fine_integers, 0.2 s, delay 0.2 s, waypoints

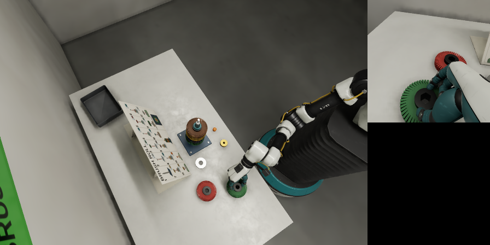R 601 -300 45, 25 44 -86, 87 -50 0, 23, tips 16 21 124, 14 72 125, 6 45 63, -10 42 56, -22 42 51. Base. Camera 864 -458 1145, -29 -22 -93, -64 76 2
60089,-30025,4453,-24273,-13977,-6571,2303,1567,2050,12423,1406,7221,12517,632,4486,6294,-1037,4189,5610,-2190,4163,5103,0,0,0

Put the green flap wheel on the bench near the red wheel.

60058,-30052,3284,-24312,-13995,-6551,762,1717,3994,11938,1690,5316,12026,632,4359,6444,-970,4072,5728,-2131,4086,5126,-18,11,-6
